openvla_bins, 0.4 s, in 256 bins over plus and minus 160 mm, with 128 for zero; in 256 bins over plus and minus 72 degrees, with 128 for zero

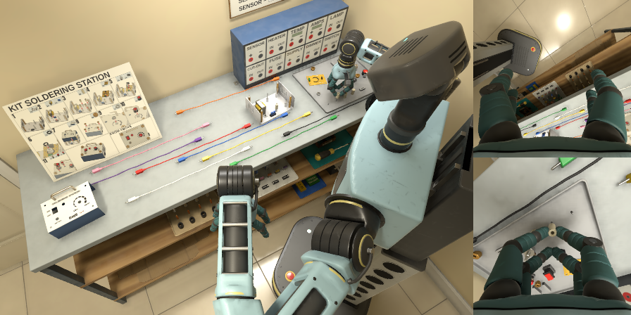R 406 -272 1241, 6 54 84, -100 0 7, 5, tips 19 -10 130, 19 11 131, -19 5 130, -19 -5 130. L 9 168 781, 5 54 84, -99 -9 11, 112, tips 19 66 131, 19 -66 131, -19 -66 131, -19 66 131. Base. Camera 963, -5 -54 -84

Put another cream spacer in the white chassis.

85 111 104 128 123 121 0 128 128 128 128 128 128 128 128 128 128 128 128 128 128 128 128 128 128 255 128 128 128 128 128 128 128 128 128 128 128 128 128 128 128
